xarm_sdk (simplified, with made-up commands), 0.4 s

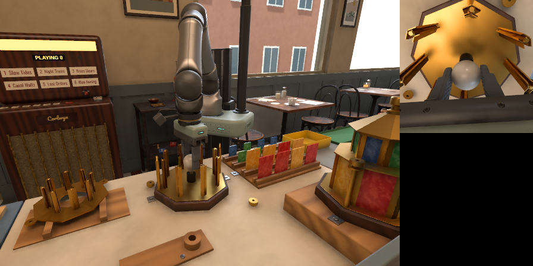R 576 195 84, 0 0 -100, -47 -88 0, 43. Base. Camera 1059 485 362, -84 -45 -32, -46 89 -2
arm.set_servo_cartesian([575.6, 195.5, 84.5, 179.9, 0.0, -28.2])
arm.set_gripper_position(332)
base.move(0.0, 0.0, 0.0)

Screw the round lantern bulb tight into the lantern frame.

arm.set_servo_cartesian([575.7, 195.5, 84.3, 180.0, 0.0, -73.7])
arm.set_gripper_position(309)
